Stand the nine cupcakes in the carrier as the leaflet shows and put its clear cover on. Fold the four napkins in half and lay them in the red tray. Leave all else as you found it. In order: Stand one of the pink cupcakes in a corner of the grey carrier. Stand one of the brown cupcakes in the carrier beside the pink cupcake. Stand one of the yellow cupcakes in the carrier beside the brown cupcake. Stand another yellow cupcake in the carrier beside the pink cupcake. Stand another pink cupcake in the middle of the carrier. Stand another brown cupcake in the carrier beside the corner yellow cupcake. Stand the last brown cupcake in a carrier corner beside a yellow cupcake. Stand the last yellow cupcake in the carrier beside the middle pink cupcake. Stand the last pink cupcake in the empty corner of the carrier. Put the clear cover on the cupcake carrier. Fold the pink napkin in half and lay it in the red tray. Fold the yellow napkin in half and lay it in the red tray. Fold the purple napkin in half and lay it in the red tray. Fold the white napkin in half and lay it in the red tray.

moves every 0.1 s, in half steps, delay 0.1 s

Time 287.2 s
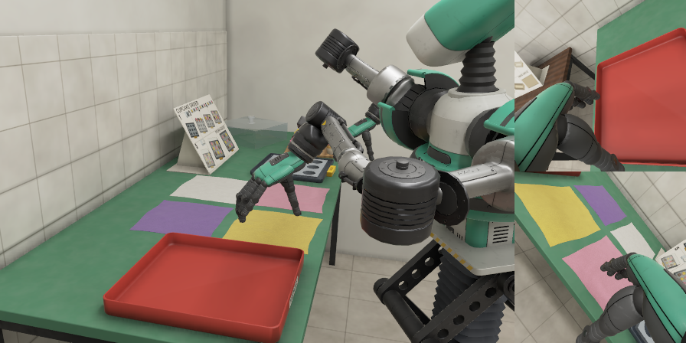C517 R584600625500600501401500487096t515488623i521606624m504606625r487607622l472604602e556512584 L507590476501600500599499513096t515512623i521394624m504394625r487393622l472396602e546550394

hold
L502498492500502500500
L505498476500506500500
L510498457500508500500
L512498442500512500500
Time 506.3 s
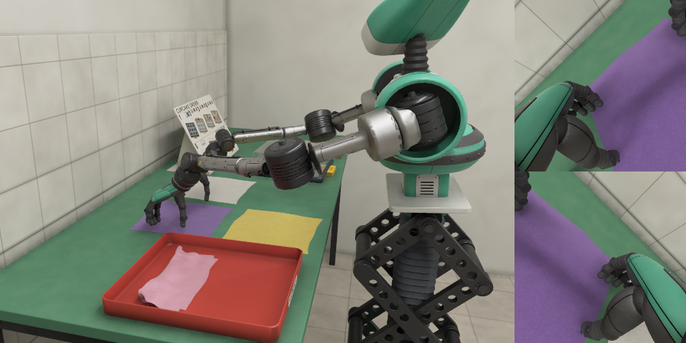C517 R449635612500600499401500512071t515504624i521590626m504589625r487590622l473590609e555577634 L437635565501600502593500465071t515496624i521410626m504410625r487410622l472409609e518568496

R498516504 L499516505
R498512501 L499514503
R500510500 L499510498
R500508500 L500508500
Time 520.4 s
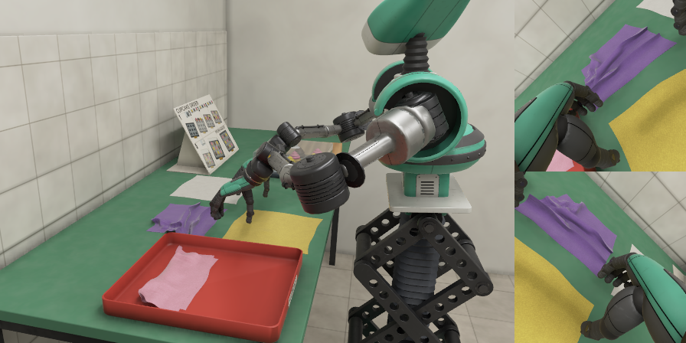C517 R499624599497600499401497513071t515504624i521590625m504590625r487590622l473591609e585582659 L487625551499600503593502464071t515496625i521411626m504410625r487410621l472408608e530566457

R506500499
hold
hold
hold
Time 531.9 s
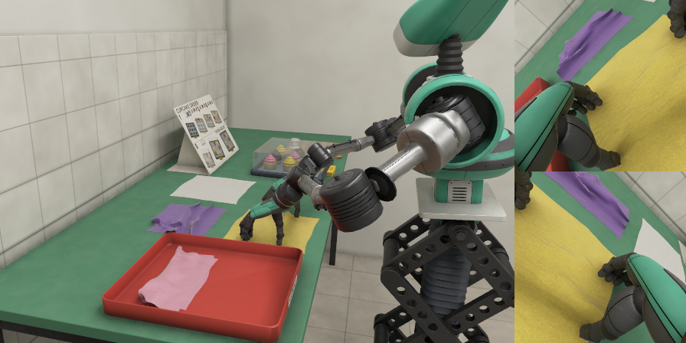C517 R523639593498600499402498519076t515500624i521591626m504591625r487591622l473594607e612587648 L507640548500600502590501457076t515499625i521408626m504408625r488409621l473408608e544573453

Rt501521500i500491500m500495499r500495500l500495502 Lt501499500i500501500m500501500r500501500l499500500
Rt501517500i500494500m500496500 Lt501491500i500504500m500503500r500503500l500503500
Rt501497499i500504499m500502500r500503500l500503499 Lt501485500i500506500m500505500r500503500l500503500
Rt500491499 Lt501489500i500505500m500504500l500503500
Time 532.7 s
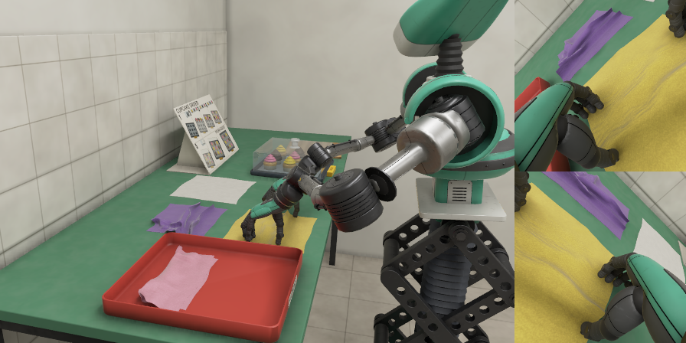C517 R522639594498600499402498519073t515503624i521591625m504591625r487591622l472593608e612587648 L507640548500600502590501457065t514494624i521416626m504414625r488418621l473419611e544573453

Lt501495500m500502500l500500498
Lr500501500
Rt500499500 Lt500496500i500501500m500503500r500502500l500501500
Rt500501500 Li500502500l500501500
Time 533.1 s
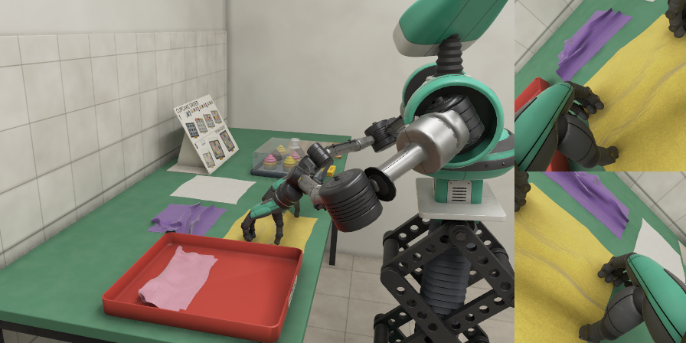C517 R522639594498600499402498519077t515499624i521591625m504591625r487591622l472593608e612587648 L507640548500600502590501457060t515491624i521416626m504415625r488420621l473419609e544573453

Rt501500500i500502500m500502500r500502500l500502499 Lr500502500
R503502501 L500502500r500501500
R507504500t500501500 L497504499501500502500t500499500i500499500r500497500l500497500
R509504499 Lt500501500m500499500r500495500l500496500
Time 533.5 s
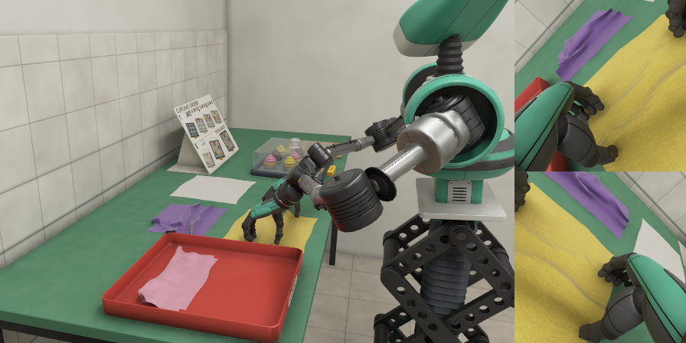C517 R523639594498600499402498519077t515500624i521592625m504592625r487593622l473592608e612587648 L507640548500600502590501457058t515490624i521418626m504417625r488421621l473419609e544573453

Lr500494500l500496500
Li500499500l500497500
hold
Lt500499500
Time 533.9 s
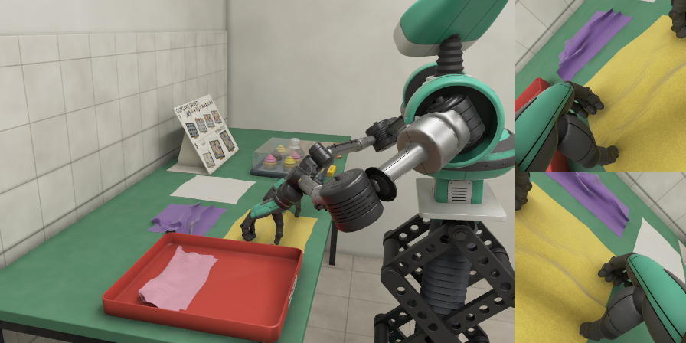C517 R523639593498600499402498520075t515502625i521593625m504592625r487593622l473592608e612587648 L507640548500600502590501457060t515491624i521416626m504416625r488415621l472414609e544573453

Rt499503500i500495500m500496500r500497500l500495501 Lt500495500i500504500m500504500r500504500l500504500
Rt499504500i500494500m500495500r500496500l500494501 Lt500494500i500505500m500505500r500505500
Ri500494500m500495500l499495501 Lr500505500l500504500
Rt500505500i500494500m500495500r500496500l499500499 Li500505500m500505500r500505500l500504500
Ri500494500m500495500r500496500l499503498 Lt500494500i500505500m500505500r500505500l500504500
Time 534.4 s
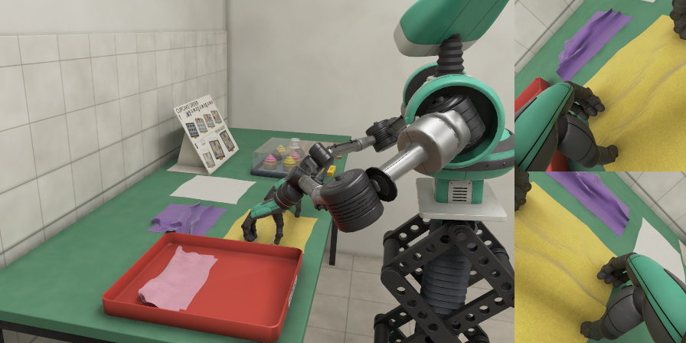C517 R524639593498600499402498519068t515504624i521587625m504588625r487589622l473583611e612587648 L507640548500600502590501457054t515490624i521421626m504421625r488420621l472418609e544573453

Rt500505500i500494500m500495500r500496500l499504498 Li500505500m500505500r500505500l500504500
Rt500506500i500495500m500495500r500495500l499508498 Lt500499500i500506500m500505500r500505500l500504500
Ri500495500m500495500r500495500 Li500506500m500505500r500505500l500504500
Rt500506500i500495500m500495500r500495500 Li500506500m500505500r500505500l500504500
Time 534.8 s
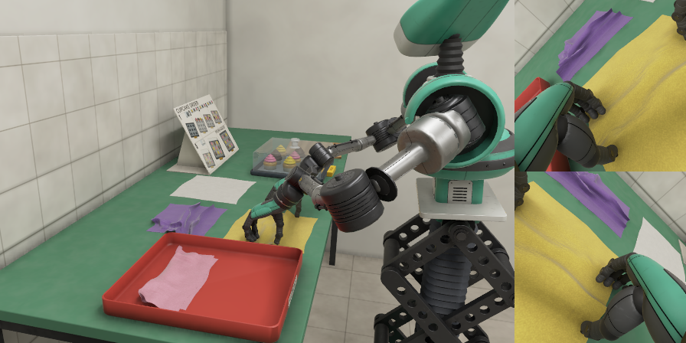C517 R524639593498600499402499519060t515504624i521579625m504581625r487583622l473588610e612587648 L507640548500600502590501457047t515490624i521428626m504427625r488427621l472424609e544573453

Rt500502500i500495500m500495500r500495500 Li500506500m500505500r500505500l500504500
Ri500495500m500495500r500495500 Li500506500m500505500r500505500l500504500
Ri500495500m500495500r500495500 Li500507500m500505500r500505500l500505500
Ri500495500m500495500r500494500 Li500508499m500506499r500505500l500505500
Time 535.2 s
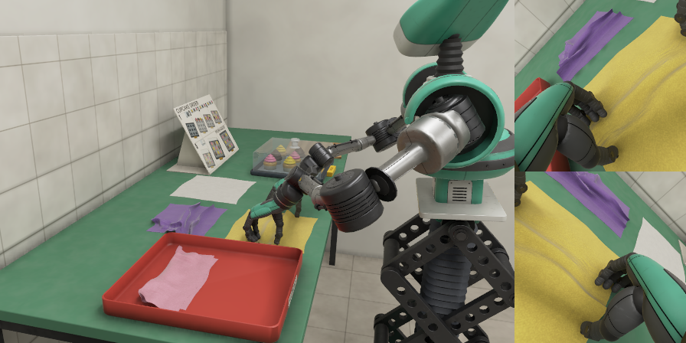C517 R524639593498600499402498519056t515503624i521573625m504576625r487577622l472590609e612587648 L507640548499600503590502457043t515491624i521435626m504431626r488433621l472429609e544573453

Ri500496500m500495500r500494500 Li500507499r500505500l500505500
Ri500496500m500495500r500494500 Li500506499m500506499r500505500l500506500
Ri500495500m500494499r500494500 Li500505500m500504500r500505500l500506500
Rr500494500 Li500504500m500504500r500505500l500506500
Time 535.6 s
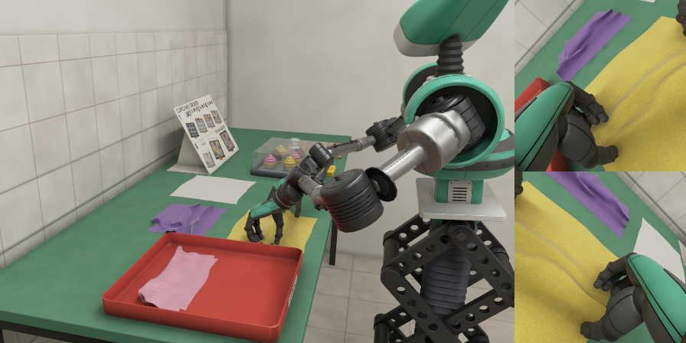C517 R524639593498600499402498519052t515503624i521568625m504573626r487571622l472590609e612587648 L507640548500600502590501457036t515490624i521442625m504437625r488439622l472435609e544573453

Ri500495500m500494499r500494500 Li500504500m500504500r500505500l500506500
R498504501i500495500m500496500r500494500 Li500505500m500505500r500505500l501506500
Ri500495500m500496500r500494500 Lm500505500r500505500l501506500
Ri500495500m500496501r500494500 Li500505500m500505500r500505500l500506500
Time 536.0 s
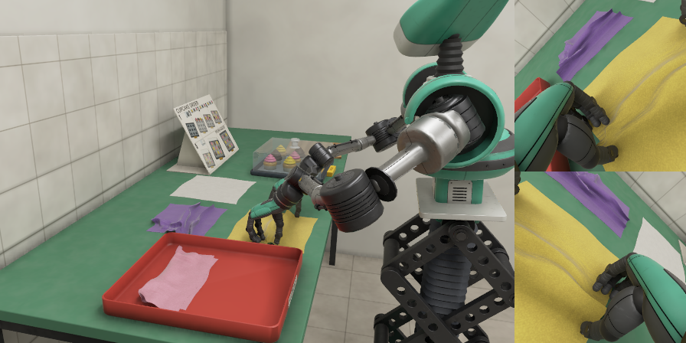C517 R524639593498600499402498519046t515504624i521562625m504566625r487563622l472590609e612587648 L507640548499600502590501457031t515490624i521447625m504441625r488445622l472443610e544573453

Ri500495500m500496500r500494499 Li500505499m500505500r500505500l500506500
Ri500494499m500496500r500494499 Li500505499m500506500r500505500l500506500
Ri500494500m500495500r500494500 L502506499t500489500i500502499m500501499r500504500
Ri500493499m500495500r500495500 L502506499500498500500t501474496i499509496m500505497r500503500
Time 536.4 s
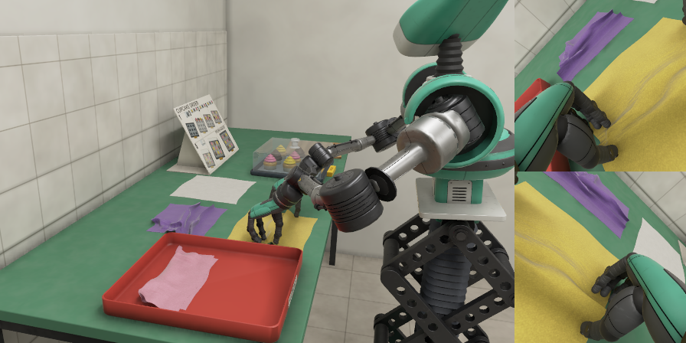C517 R523639593498600499402498519040t515504624i521557626m504561625r487555621l472590609e612587648 L506640548499600503590502457025t515488624i521451625m504445626r488451622l472450610e544573453

Ri500495500m500495500r500495500 Lt503460490i498517492m500510495
Ri500493499m500495500r500494500 L499506498t504454485i498518490m500512495
Rm500495500r500495500 Lt503464486m501511496
Ri500495499m500495500r500496500 Lt503464485m501508498
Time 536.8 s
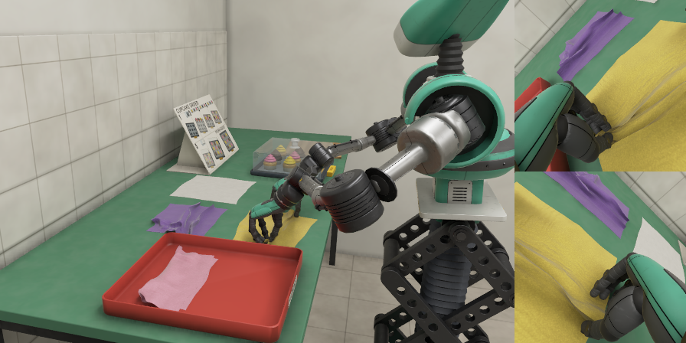C517 R523639593498600499402498519034t515505624i521551625m504557626r487549622l472590609e612587648 L507640548499600503591502458000t516471623i520457623m504455621r488453622l472451610e544574453

Rt500508500i499499499m500499499r500499500 Lm501507499
Rt501524498i499492496m500495497r500499500 Lt503464484m500507498
Rt502539493i498485493m500491495l501499500 Lm499507497
Rt504546488i498482491m500489495 Lt503463483
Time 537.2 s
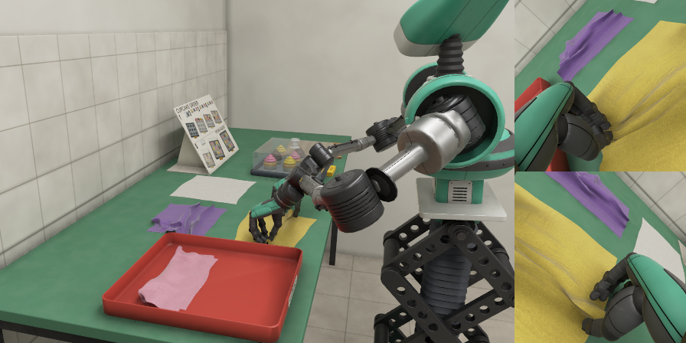C517 R524639593498600499402498519011t515521623i520542622m504551623r487547622l472590609e613587648 L507640548499600503591502458000t516470623i520455624m504458622r488453622l472451610e544574453

Rt503535488i498485492m501489496l500498500
Rt503529489m501491498l500498501 Lm500506497
Rt503529489m501493499l500498501
Rt503530488m499492498
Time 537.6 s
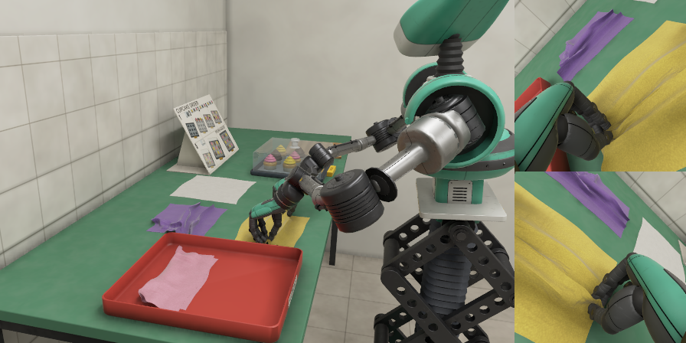C517 R524639593498600499402498519000t516529623i520542622m506544622r487547622l472588610e613587648 L507640548499600503591502458000t517470623i520455624m505458623r488453622l472451610e544574453

Rt503531487l501500500
Rm499493497l500501500
Rt504532486
hold
hold
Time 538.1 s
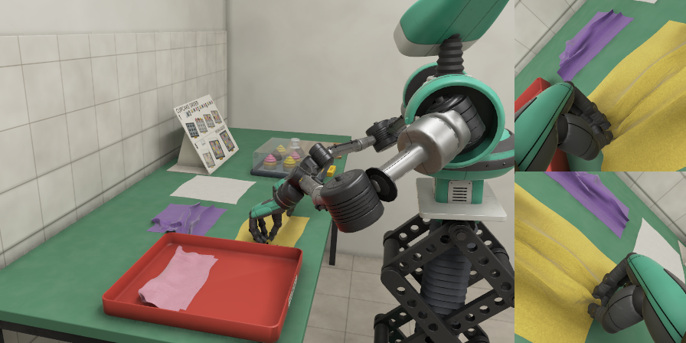C517 R524639593498600499402498519000t516530623i520543623m505543622r488547622l472588610e612587648 L507640548499600503591502458000t517470623i520455624m505458623r488453622l472451610e544574453

Rt504532486
hold
R498498501 L497500499
R498490501 L496494498
R498484501 L496486498
R500480500t503532486 L499480498
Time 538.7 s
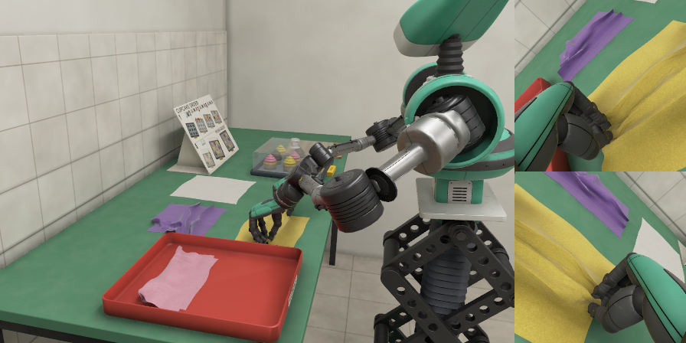C517 R523638593498600499402498519000t516530623i520543623m504543623r488547622l472588610e612587648 L507639548499600503591502458000t517469623i521455624m505458623r488453622l472451610e544573453

R500478500 L502478499
R502476499 L502478499
R500470500 L500472500
R501462502 L500462500
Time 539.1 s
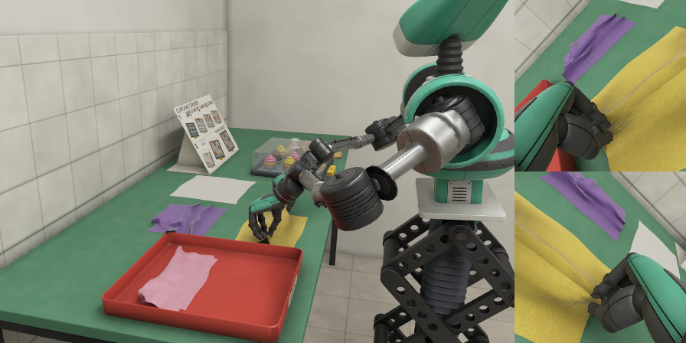C517 R523634593498600499402498519000t516531623i520543623m504543623r488547622l472588610e612586649 L507635548499600503591502458000t517469623i521455624m505458623r488453622l472451610e544572452

R501452502 L499452498
R500442500 L502444499
R500438500 L501438497e493472495
R500436500 L500436500498502501500e491470496
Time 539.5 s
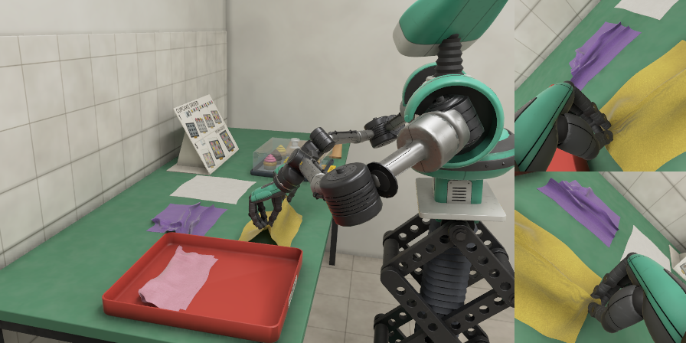C517 R524625594498600499402498519000t516531623i520543623m504543623r488547622l472588610e611584650 L507626548499600503591502458000t517469623i521455624m505458623r488453622l472451610e543569451

R501438502 L499436498
R501438502 L500438500
R500436500e481478507 L500438500
R500436500 L502438499
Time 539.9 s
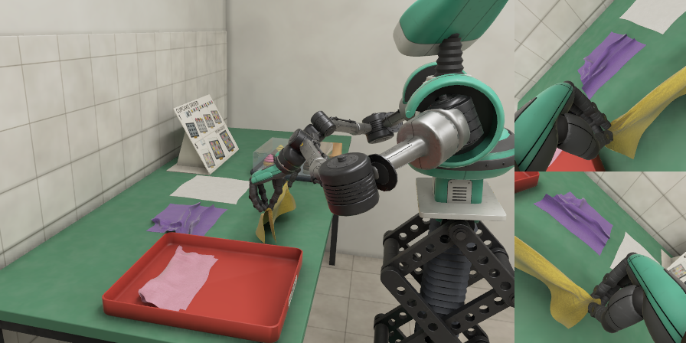C517 R524613594498600499402498519000t516531623i520543623m504543623r488547622l472588610e608581651 L507613548498600502590502457000t517469623i521455624m505458623r488453622l472451610e542564450

R500438500 L501438497
R502438499 L499438498
R500444500 L499448498
R500456500 L500456500
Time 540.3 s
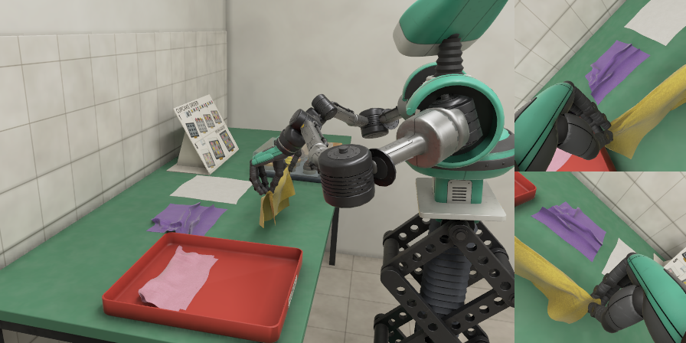C517 R524600594498600499402498519000t516531623i520543623m504543623r488547622l472588610e604577651 L507601548499600502590502457000t517469623i521455624m505458623r488453622l472451610e540560450

R500474500 L502474499
hold
hold
hold
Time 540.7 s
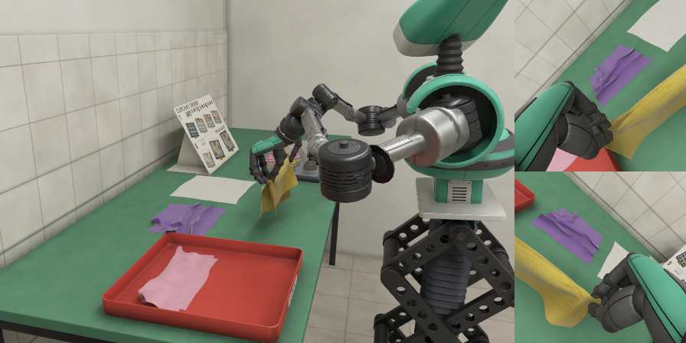C517 R524594594498600499402498519000t516531623i521543623m504543623r488547622l472588610e602575651 L507595548499600502590502457000t517469623i521455624m505457623r488453622l472451610e540558451

hold
hold
L500500500
hold
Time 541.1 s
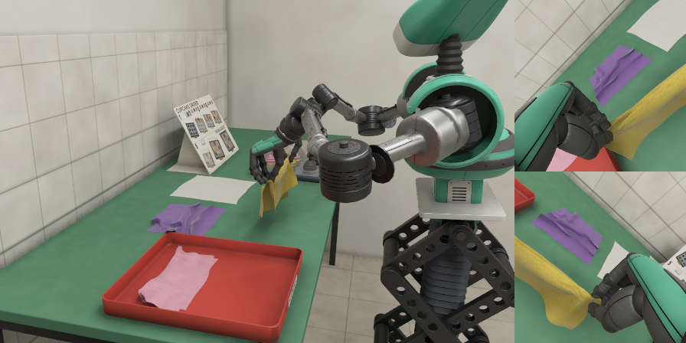C517 R524594594498600499402498519000t516531623i521543623m504543623r488547622l472588610e602575651 L507595548499600502590502457000t517469623i521455624m505457623r488453622l472451610e540558451

hold
hold
hold
hold
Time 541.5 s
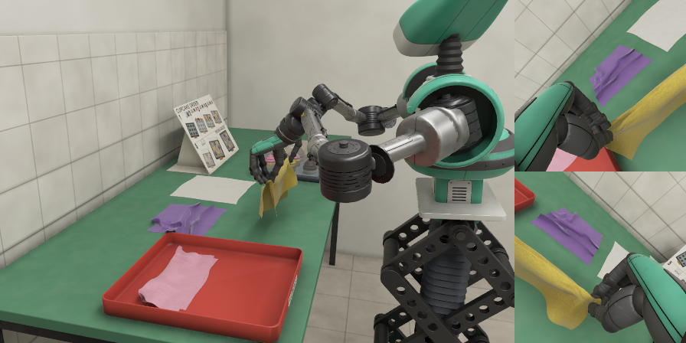C517 R524594594498600499402498519000t516531623i521543623m504543623r488547622l472588610e602575651 L507595548499600502590502457000t517469623i521455624m505457623r488453622l472451610e540558451

hold
hold
hold
hold
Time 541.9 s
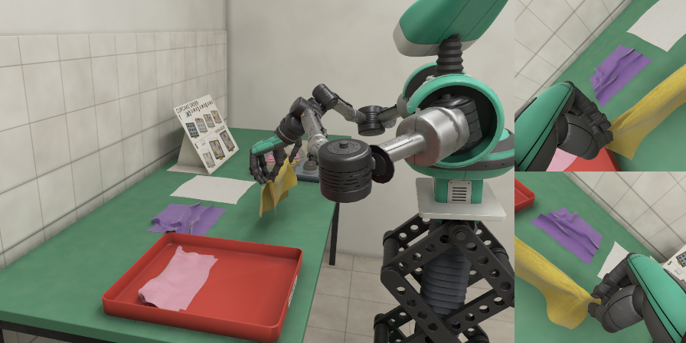C517 R524594594498600499402498519000t516531623i521543623m504543623r488547622l472588610e602575651 L507595548499600502590502457000t517469623i521455624m505457623r488453622l472451610e540558451

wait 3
B500502500
B500507501
B499516501
B499525502
B499534502
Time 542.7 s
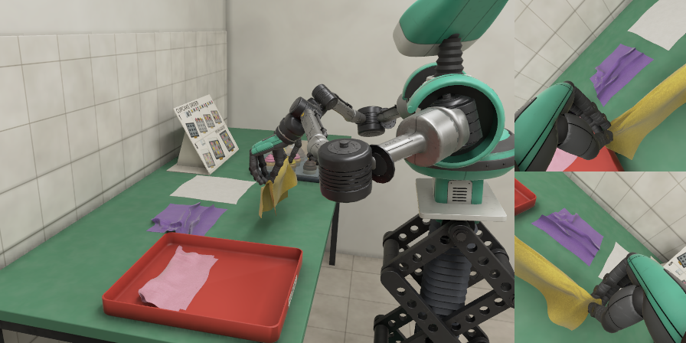C517 R523594591498600498402498519000t516531623i520543623m504543623r488547622l472588610e600575646 L506595545499600502591502458000t517469623i521455624m505457623r488453622l472451610e539558445

B499542503
B498549503
B498554503
B498558503
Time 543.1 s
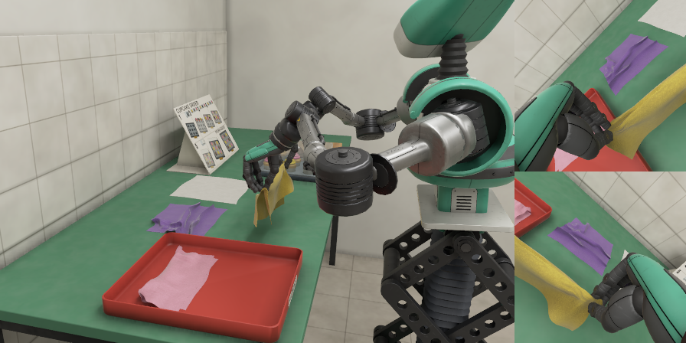C517 R518594575498600499402498518000t516531623i520543623m504543623r488547622l472588610e596575633 L502595529499600502591502458000t517469623i521455624m505457623r488453622l472451610e536558432

B497561504
B497563504
B497563504
B498561504
